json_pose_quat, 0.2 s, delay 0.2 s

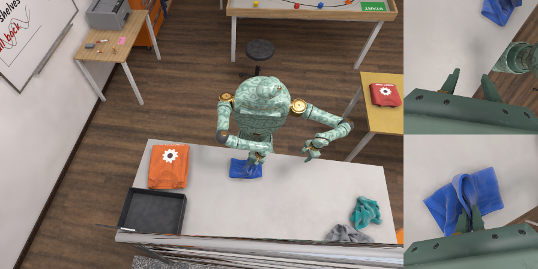R 444 -26 85, 17 -40 -90, -8 -92 39, 9. L 409 307 221, 9 -23 -97, -93 -36 0, 50. Base. Camera 1255 -67 1766, -51 -17 -85, -19 98 -9
{"right": {"position": [0.444, -0.026, 0.085], "rotation": [0.201, 0.975, -0.020, 0.090], "gripper": 0.009}, "left": {"position": [0.409, 0.307, 0.221], "rotation": [0.071, 0.818, -0.562, 0.102], "gripper": 0.050}, "base": [0.000, 0.000, 0.000]}

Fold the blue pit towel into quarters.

{"right": {"position": [0.440, -0.007, 0.054], "rotation": [0.214, 0.973, -0.021, 0.089]}, "left": {"position": [0.408, 0.307, 0.221]}}
